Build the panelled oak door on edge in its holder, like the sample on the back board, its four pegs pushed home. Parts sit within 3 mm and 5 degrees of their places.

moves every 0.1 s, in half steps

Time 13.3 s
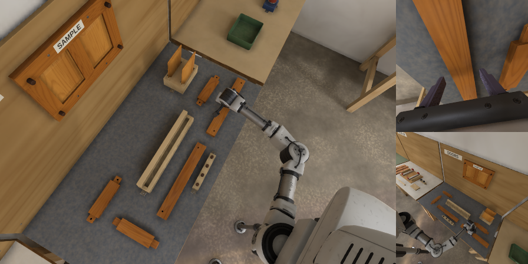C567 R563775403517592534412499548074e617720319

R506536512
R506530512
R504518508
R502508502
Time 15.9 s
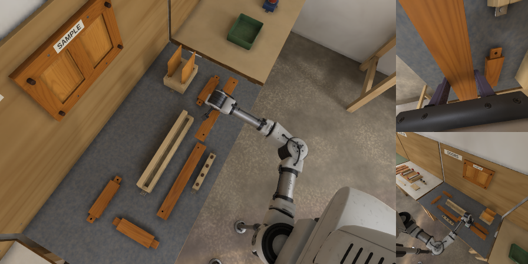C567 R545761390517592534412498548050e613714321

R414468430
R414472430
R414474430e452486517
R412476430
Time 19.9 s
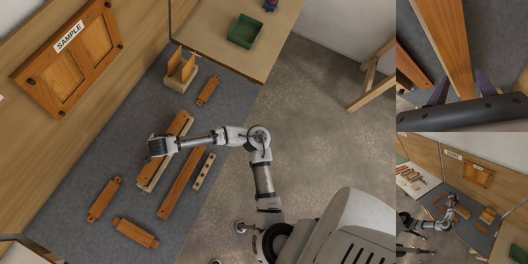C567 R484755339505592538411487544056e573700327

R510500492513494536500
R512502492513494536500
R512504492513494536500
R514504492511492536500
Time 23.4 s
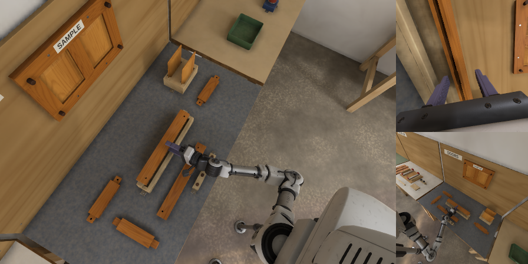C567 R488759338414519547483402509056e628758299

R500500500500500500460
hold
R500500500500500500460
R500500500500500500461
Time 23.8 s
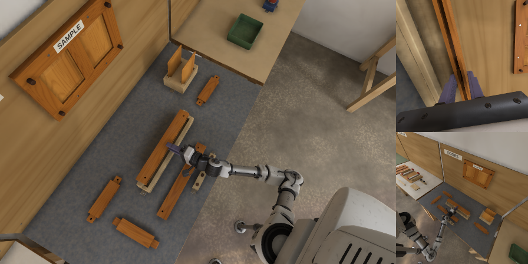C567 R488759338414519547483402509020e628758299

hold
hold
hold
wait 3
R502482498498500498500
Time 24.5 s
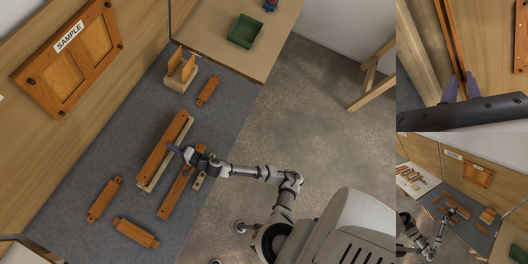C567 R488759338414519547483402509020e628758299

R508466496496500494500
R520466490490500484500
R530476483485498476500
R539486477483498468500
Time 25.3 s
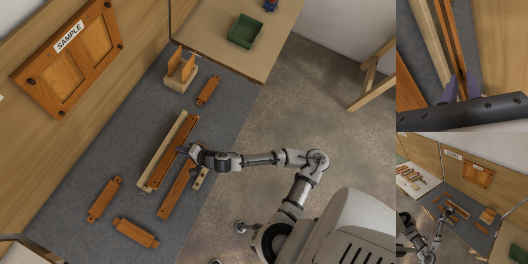C567 R500752331427557538450418528020e633711310

R534498481481500466500
R520502490481500466500
R504504500481498466500
R488506508481498466500
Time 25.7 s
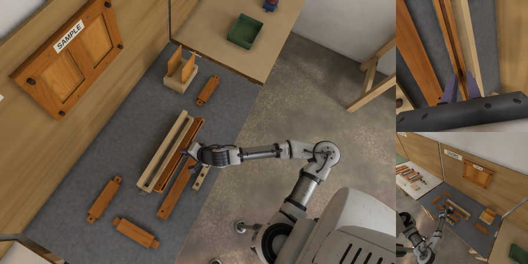C567 R505752329444578528431438538020e627689311

R476508513481500466500
R468510517481500466500
R466510519481500466500e403514546
R464510519481500466500
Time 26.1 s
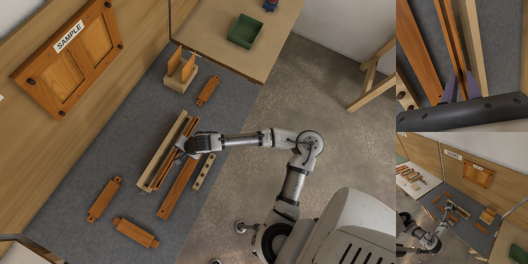C567 R499754332466593516418463544020e608685319

R464510519481500466500
R466510519481500466500
R468508517483500470500
R474508515487500476500
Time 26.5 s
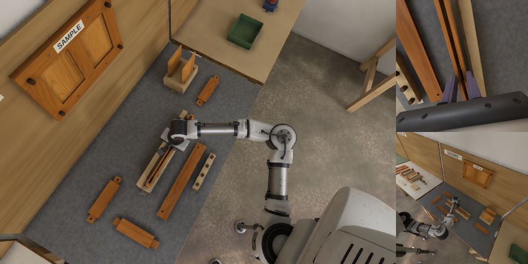C567 R491756335490599502412490547020e587687324

R484506510490500482500
R492500504
R498498502
hold
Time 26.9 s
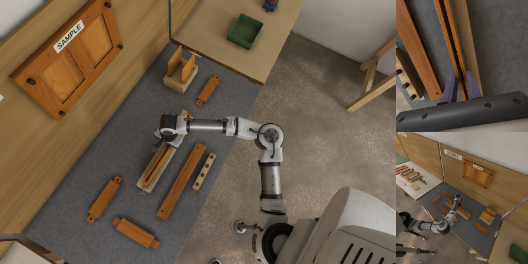C567 R489757337498600498412500547020e579689325

R500498500500500500500
hold
R492500496
R488504494500498500500
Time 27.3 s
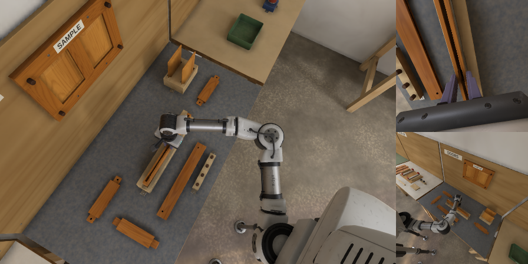C567 R489757337498600498412500547020e579689325

R488512494e488500500
R496514498
R502510504
R504506508
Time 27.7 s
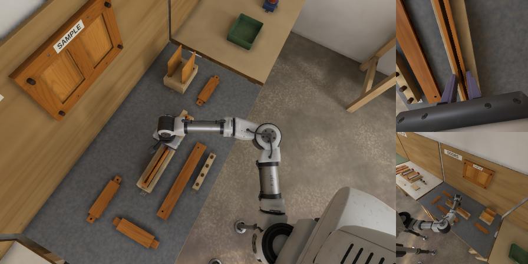C567 R487760336499600498412500547020e577689325

R504508508502500500500
R502510504
R500508500504500498500
R498506496504500498500
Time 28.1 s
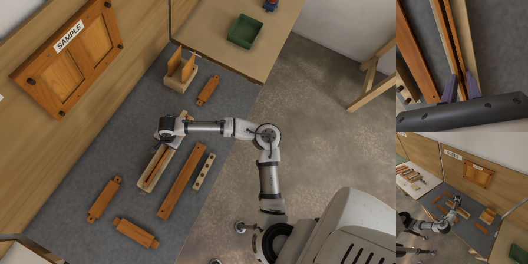C567 R488762337499600499412500547020e577690325

hold
hold
hold
R500504498500500500516
hold
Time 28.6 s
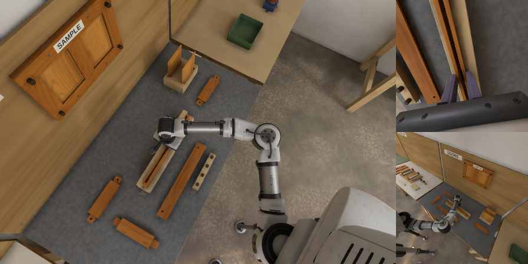C567 R488762337499600500412499547020e577690325

hold
hold
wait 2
R500500502500500500464
hold
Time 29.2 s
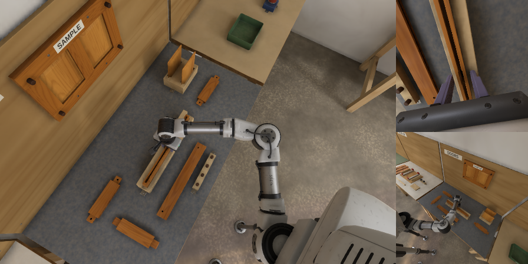C567 R488762336499600500412499547036e577690325

R500500500
hold
hold
hold
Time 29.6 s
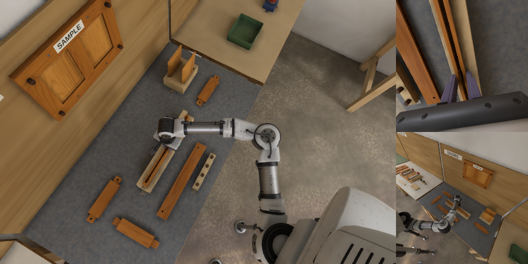C567 R488762336499600500412500547020e577690325

R500498502
R502500504
hold
R500498500
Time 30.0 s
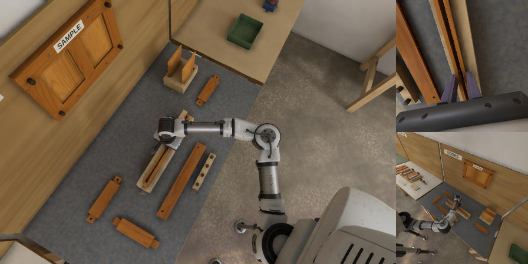C567 R488762337499600500412500547020e577690325

R498498498502500500516
hold
R500500500
hold
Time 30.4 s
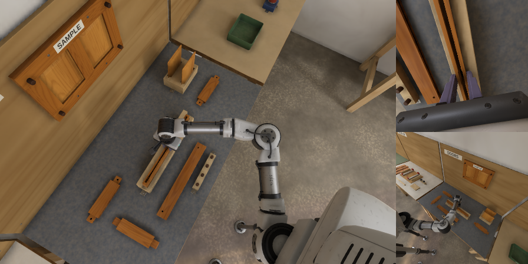C567 R488762337499600500412499547029e577690325

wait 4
R500500500500500500464
hold
hold
hold
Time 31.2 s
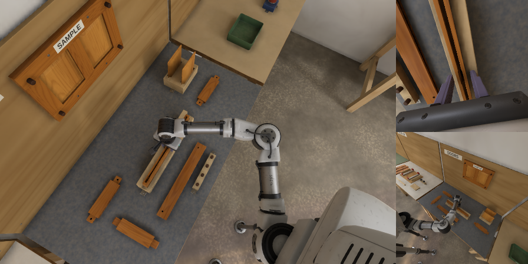C567 R488762337499600501412499547034e577690325

hold
hold
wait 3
R502500504
hold
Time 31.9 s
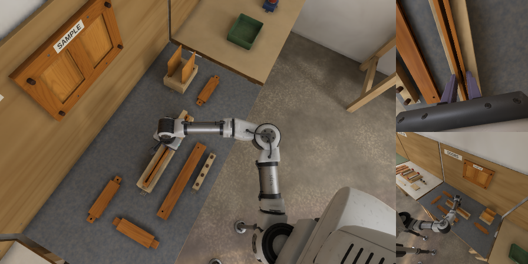C567 R488762337499600500412499547020e577690325

R500500502
R500500498500500500516
hold
hold
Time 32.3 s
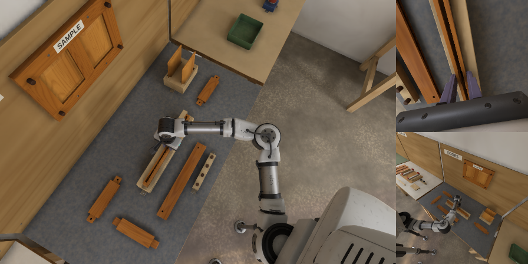C567 R488762337499600500412499547029e577690325

hold
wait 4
R500500500500500500464
hold
hold
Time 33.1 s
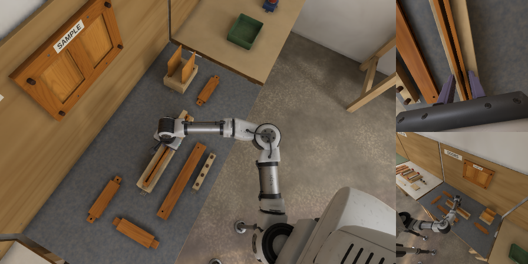C567 R488762337499600500412499547022e577690325

hold
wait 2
R500500502
R502500504
hold
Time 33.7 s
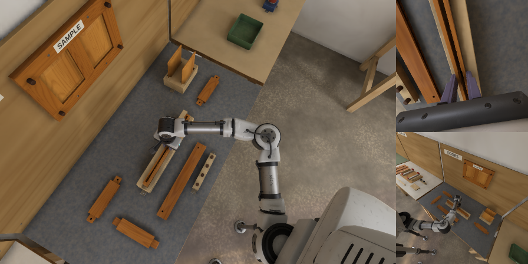C567 R488762337500600500412499547020e577690325

R500500500
R498498498500500500516
hold
hold
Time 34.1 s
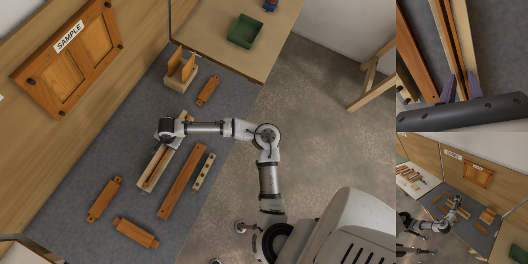C567 R488762337500600500412499547032e577690325

hold
hold
hold
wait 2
R500480500e500486496
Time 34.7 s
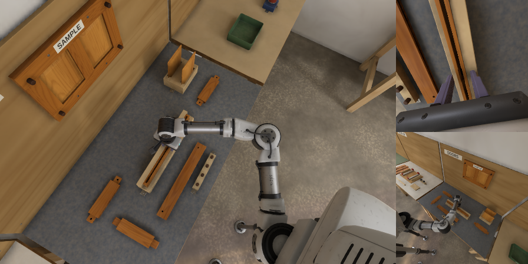C567 R488762337500600500412499547036e577690325

R500462496500504500538e502476494
R496452484500516504500e506470492
R491458468502528506500e508472492
R487470450502534506500e506480494
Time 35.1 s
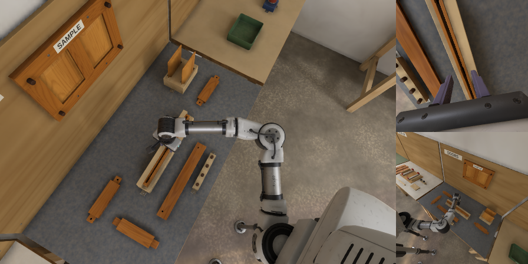C567 R487753333497600502419497558047e578685324

R481480434502536508500e502500500
R478490421502538508500
R478494413500538508500
R476498407500538508500e484498500
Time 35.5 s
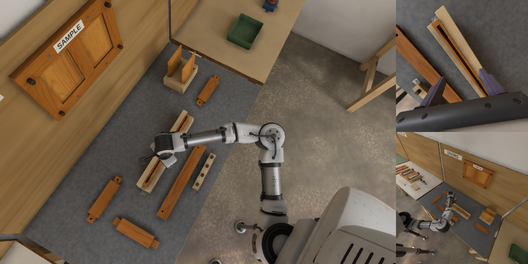C567 R483751316492600504437492577074e578683323

R476500405500538510500e478514504
R474504405500540510500e468506499
R472506403498540510500e460490493
R472508401498538510500e452482489
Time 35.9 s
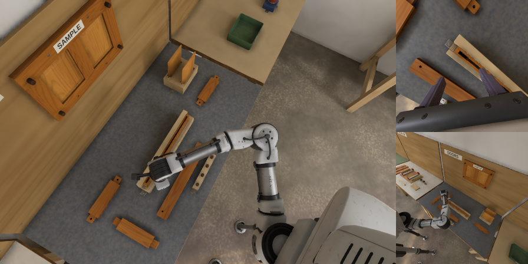C567 R477752296486599507462489592074e571683323

R474510401498538510500e446504495
R472512401498538510500e440524499
R472514403496538512500e436518493
R472518403496538512500e430502482
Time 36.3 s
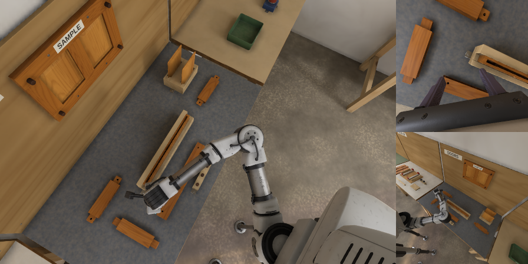C567 R472754276481598509489488599074e559685321

R472518405496538510500e425496476
R472520407494538510500e423500472
R472522411494538512500e425504470
R472526419494538512500e427508468
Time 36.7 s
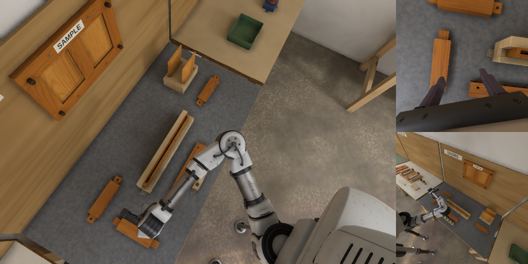C567 R466759257477597512516492598074e543685316

R472530425494536512500e429512466
R475534439494536512500
R477534453494534512500
R483528470496526510500
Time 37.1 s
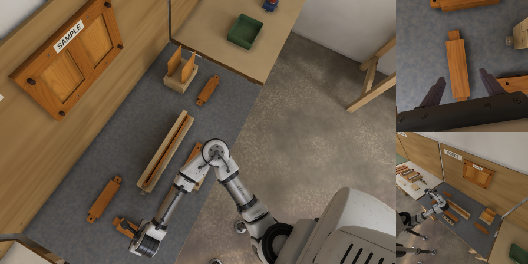C567 R461766245472595514540498591074e530688309

R488522482496518508500
R494512492498510504500
R498504498498504502500
hold
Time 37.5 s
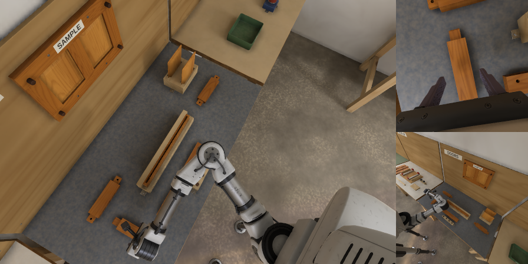C567 R460768243471594515546501589074e527691308

hold
R496516502
R492534506502500498500
R490544508e486516494
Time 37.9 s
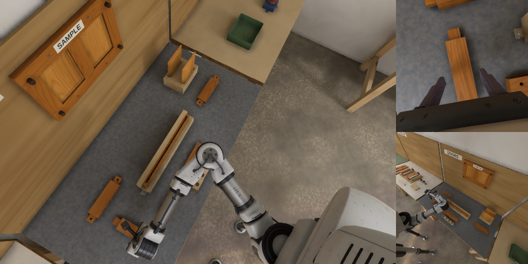C567 R459772244471595515546500589074e526693308

R488542508
R490538506
R492534504
R494520504
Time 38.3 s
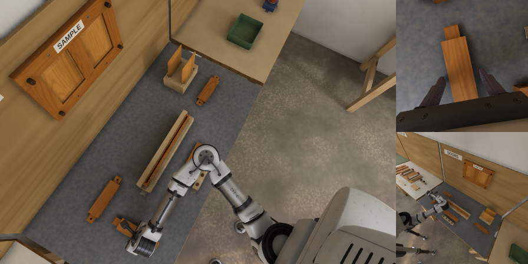C567 R457780245471595515546500589074e524697307

hold
hold
R500500500500500500460
R500500500500500500460
R500500500500500500460
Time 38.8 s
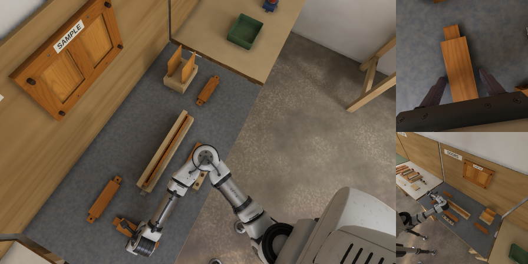C567 R457780245471595515546500589070e524698307

hold
R500500500500500500460
R500500500500500500460
R500500500500500500490
R500500500500500500490
R500500500500500500490
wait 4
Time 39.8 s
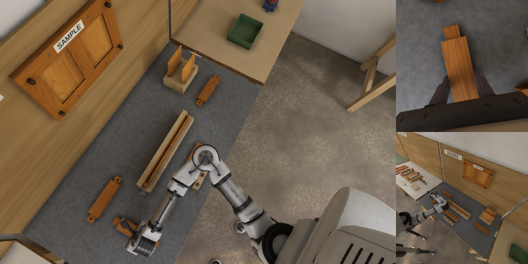C567 R457780245471595515546500589050e524698307

R500480500
R500460502502498500500
R500450508506488502500e514462502
R498452514512476502500e518458504
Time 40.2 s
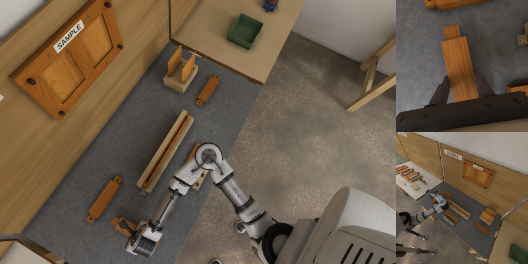C567 R457773247470594516541498591050e526694307

R496460522516468502500e520462504
R495468526518466502500e522468506
R499472530518466504500e528468509
R501472532518466504500e532470511
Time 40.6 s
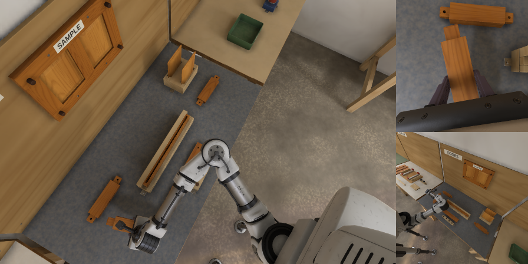C567 R456766252463591520518487597050e530686309

R503474536520466502500e536498523
R503474538520466502500e537506525
R505474542520466500500e542492521
R507472542522466500500e544494521
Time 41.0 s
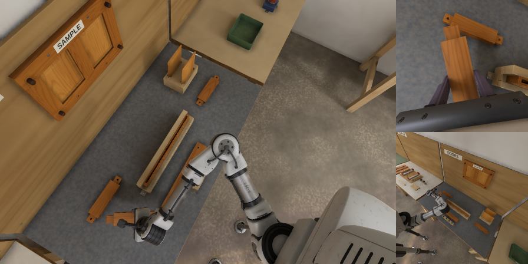C567 R457760260457587522494472596050e538685313

R509472542522468502500e547504525
R511474544522468502500e550498521
R513474546524468501500e552492519
R513474544524468501500e552506521
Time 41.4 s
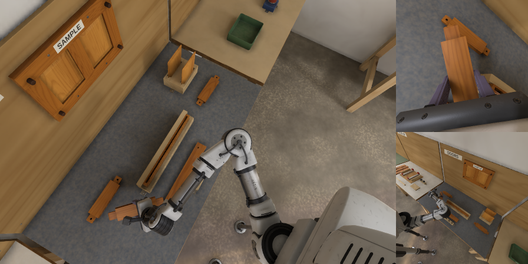C567 R459755269450583526473457586050e548684318

R513476546524470501500e554504519
R515476546524470501500e556492513
R517474548526470501500e558502515
R519474546526470499500e560508515
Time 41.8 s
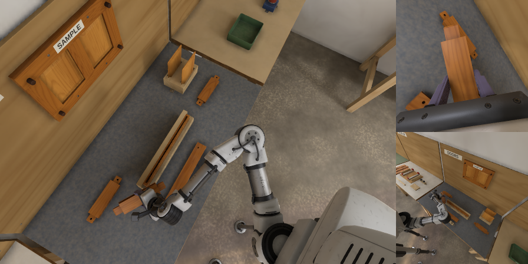C567 R463750279444578528456443569050e560685321

R519476548526472499500e560496509
R519476548528472499500e560482503
R519476546528472499500e560502507
R519478546528472499500e564510507
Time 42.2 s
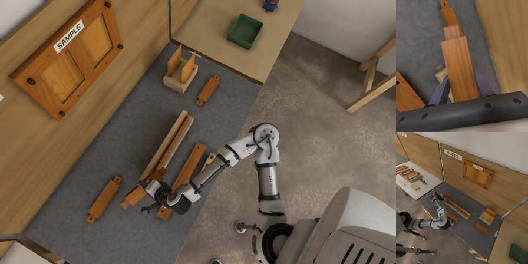C567 R466745289439573531443432547050e572684323

R521478546528474499500
R523476547530474499500
R523476547530474499500e566506499
R523480547528474499500e566516499
